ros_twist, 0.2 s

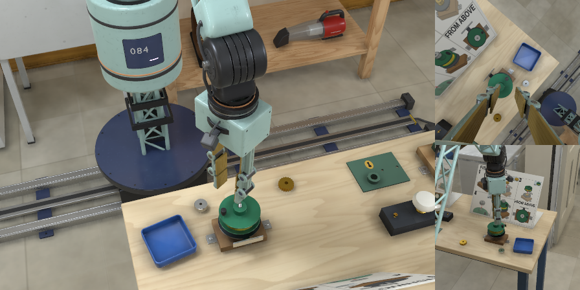R 859 69 162, -1 -1 -100, -85 -52 1, 46. Camera 1510 -137 1052, -64 18 -75, 28 96 -1

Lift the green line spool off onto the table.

twist: {linear: {x: 0.073, y: 0.049, z: -0.014}, angular: {x: 0.01, y: -0.01, z: -0.04}}
gripper: {position: 0.046}
